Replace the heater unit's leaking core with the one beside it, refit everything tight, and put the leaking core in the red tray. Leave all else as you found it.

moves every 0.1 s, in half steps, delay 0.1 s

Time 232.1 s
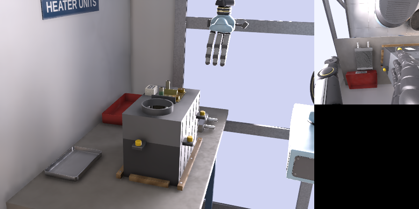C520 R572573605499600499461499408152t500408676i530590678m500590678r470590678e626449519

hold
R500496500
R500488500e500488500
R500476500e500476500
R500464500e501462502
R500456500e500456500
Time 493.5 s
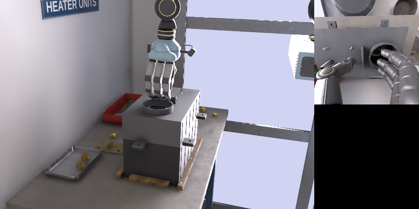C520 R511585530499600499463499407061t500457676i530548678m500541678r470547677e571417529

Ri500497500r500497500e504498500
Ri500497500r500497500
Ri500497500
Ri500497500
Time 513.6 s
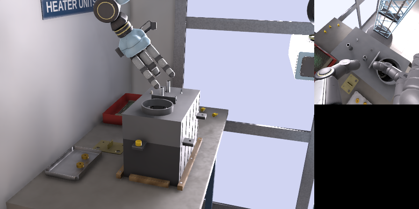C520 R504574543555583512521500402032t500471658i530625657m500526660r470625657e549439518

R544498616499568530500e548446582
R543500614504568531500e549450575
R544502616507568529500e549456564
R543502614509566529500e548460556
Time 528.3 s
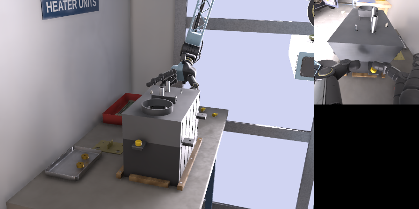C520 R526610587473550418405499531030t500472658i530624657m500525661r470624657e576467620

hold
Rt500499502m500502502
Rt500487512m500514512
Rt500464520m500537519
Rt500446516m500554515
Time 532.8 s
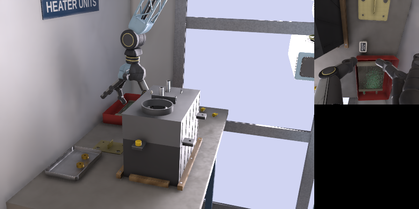C520 R478626600497600501405496531052t500461676i530625657m500536678r470625657e541463568

R507570486
R506558489
R505542491
R506528493
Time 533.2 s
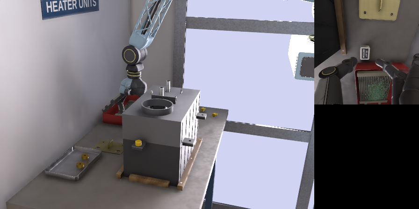C520 R479640597496600502405496531052t500461676i530625657m500536678r470625657e536473568

R504512499
hold
hold
hold
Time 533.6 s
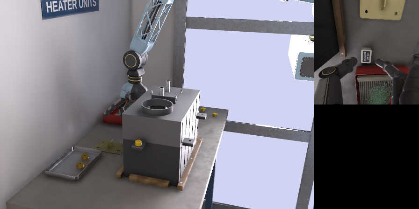C520 R480644596496600502405496531052t500461676i530625657m500536678r470625657e535475568

R500508500
R499518498
R499534498498498501500
R497540499
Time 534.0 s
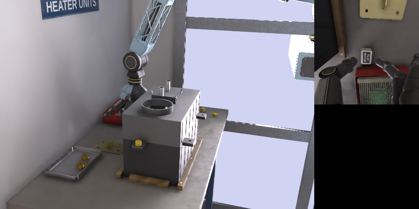C520 R480646596496600502405496531052t500461676i530625657m500536678r470625657e535477568

R501538502
R500526500
R499514498
hold
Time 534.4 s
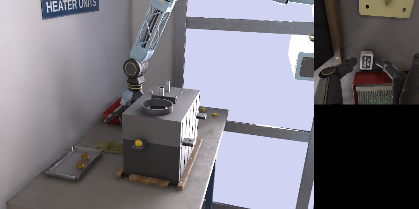C520 R480653596496600501405496530052t500461676i530625657m500536678r470625657e534483570

hold
R500498500
hold
hold
Rt500502500m500498500
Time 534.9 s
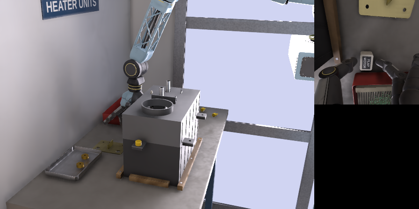C520 R480653596496600501405496530052t500461676i530625657m500536678r470625657e533483570

Rt500506500m500495500
hold
Rt500506500m500495500
Rt500506500m500495500
Rt500506500m500495500
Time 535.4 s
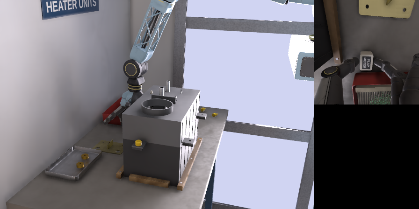C520 R480653596496600501405496530040t500467676i530625657m500531678r470625657e533483570

Rt500506500m500495500
Rt500506500m500495500
Rt500507498i500499501m500490497r500498501
Rt500519492i500495504m500471488r500495504
Rt500530486i500493506m500454476r500493506
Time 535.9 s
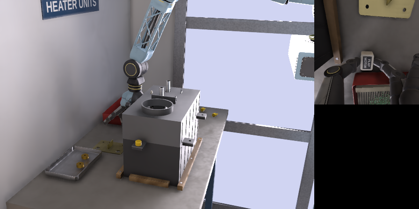C520 R480653596496600501405496530032t500472677i530625657m500528678r470624657e533483570

Rt500533484i500493506m500451472r500492506
Rt500533484i500492506m500450472r500492506
R500498500t500532485i500492506r500492506
R500494500i500492506r500492505
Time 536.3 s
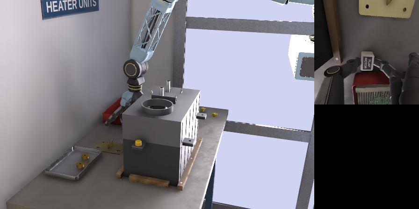C520 R480653596496600501405496530029t500475675i530617664m500527677r470615664e533483570

R500480500i500492505r500492505
R500464500i500492505r500492505
R500440500i500494504r500492505
R500420500i500493504r500492505
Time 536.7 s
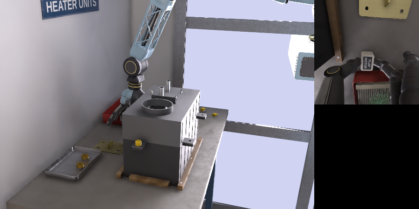C520 R480650596496600501405496530029t500475675i530606671m500526677r470606670e534480570

R500398500i500496502r500493504
R502386499
R500378500i500498501
R500378500
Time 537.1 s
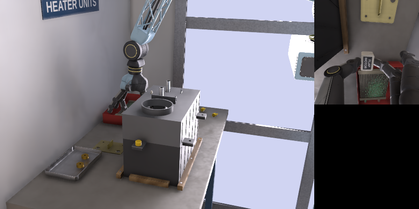C520 R480631596495600501405495530029t500475675i530601674m500526677r470598675e540465568

R500378500
R504378494
R512382480
R521392460
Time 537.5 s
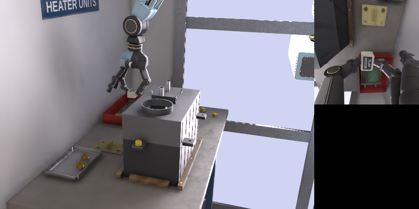C520 R480606595495600501405495530029t500475675i530599675m500526677r470597676e549447563

R532414434e546426441
R543436412
R549452401
R550458398
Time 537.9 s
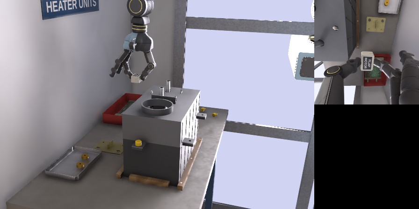C520 R486588583495600501405495530029t500475675i530599675m500526677r470597676e558431553

R549464401497500499500
R545474407
R534494433
R519514462
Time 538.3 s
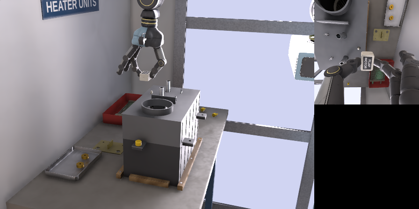C520 R496581563495600500405495530029t500475675i530599675m500526677r470597676e567421541

R506516487
hold
hold
hold
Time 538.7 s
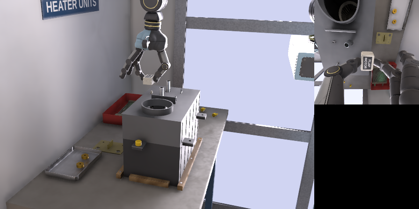C520 R498583558496600500405496530029t500475675i530599675m500526677r470597676e567420539

hold
R503510501
R506518500
R509526501
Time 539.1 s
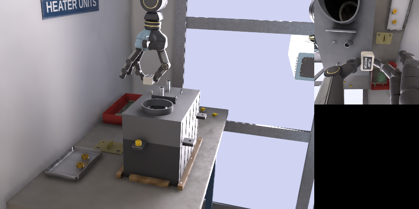C520 R498583558496600500405496530029t500475675i530599675m500526677r470597676e567421539

R509528501
R507526502
R504524500
R502522499
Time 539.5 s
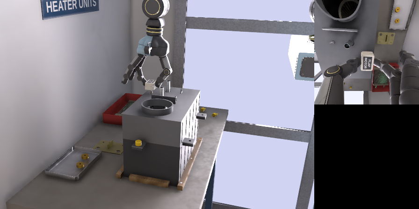C520 R500589559496600500405496530029t500475675i530599675m500526677r470597676e564423540

R501520497
R499516498
R500512500
hold
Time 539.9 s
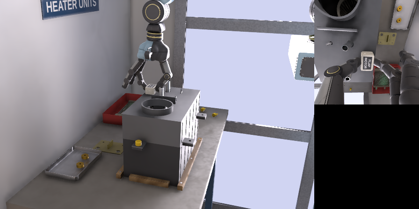C520 R500593558496600500405496530029t500475675i530599675m500526677r470597676e562425541

hold
R500508500
R500514500
R500520500
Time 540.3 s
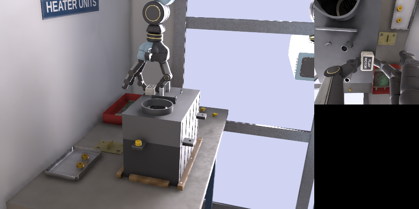C520 R500594558496600500405496530029t500475675i530599675m500526677r470597676e561426541

R501528502
R501532502
R501534502
Ri500499500m500451474r500499500
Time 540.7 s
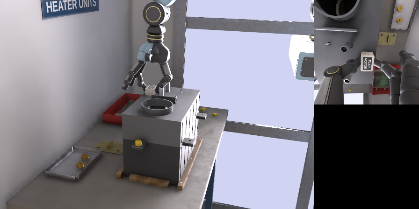C520 R500594558495600500405495530028t500475674i530599675m500526676r470597676e561426541

hold
hold
R501524502i500497501m500451475r500499500
R501516502
R501508502
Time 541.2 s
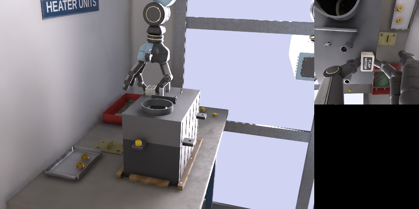C520 R500594558495600500405495530028t500475674i530596676m500526676r470595676e561426541

R501502502
R501502502
R501502502
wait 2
Rt500517494m500473490
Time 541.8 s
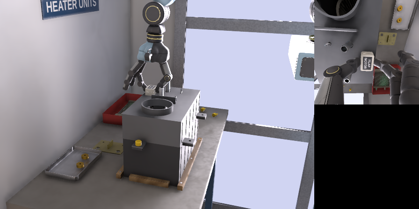C520 R500594558495600500405496530029t500474674i530595676m500526677r470595676e561426541

Rt500501500m500499500
Rt500499500m500500501
Rm500500499
Rt500500499m500499500
Rt500499500m500500499
Rt500495500i500502499m500504500r500502499
Rt500491501i500515492m500506501r500515492
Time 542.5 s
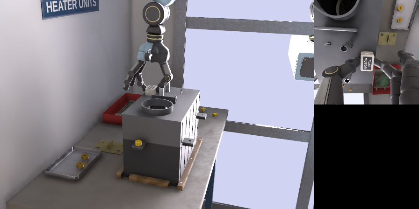C520 R500594558496600500405496530034t500471675i530595676m500529677r470595676e561426541

Ri500520489m500507501r500517491
Rt500495501i500519488m500503501r500516490
R500496500i500515489r500515489
R498488501501500497500i500510492r500513490
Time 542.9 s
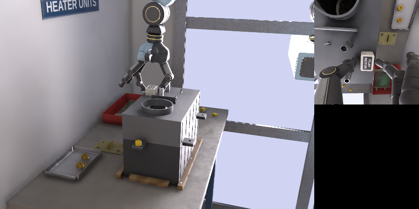C520 R500594559496600500405496530048t500464676i530615665m500535678r470612666e561426541

R498478501500500496500i500507494
R496470501500500496500r500505496
R497468503500500496500
R499472503499500496500
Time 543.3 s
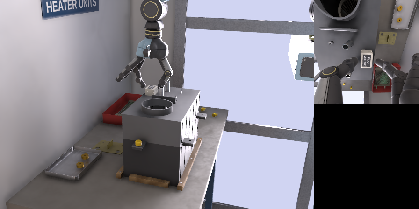C520 R500590559498600500405498530048t500463676i530624658m500535678r470624658e562425540

R499482503499500496500
R501492502
hold
hold
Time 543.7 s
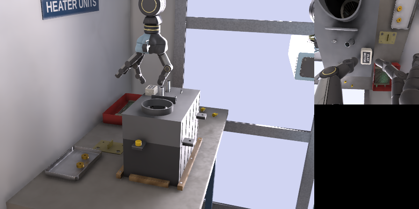C520 R500586559500600500405500530048t500463676i530624657m500535678r470624657e564423540

Rt500503500m500496500
Rt500507500m500493500
Rt500510500m500490500
Rt500511500m500489500
